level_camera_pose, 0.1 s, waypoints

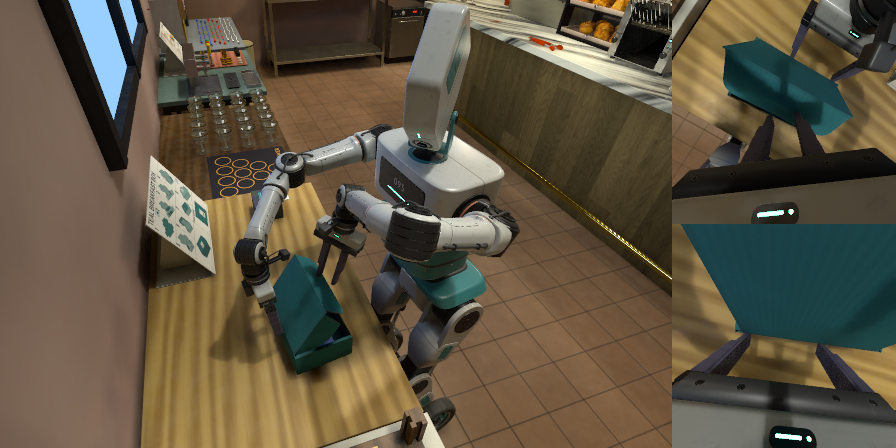R -184 932 722, 10 99 5, 41 1 -91, 122. L -21 818 765, -24 97 -11, -85 -15 50, 38. Base. Camera 1008, 0 64 77, 100 0 0
R454733431510599505541501409122 L495705441476597489415485550038 B500500500

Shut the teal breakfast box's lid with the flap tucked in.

R454733431511599505541501409122 L496711442481598491415488551038
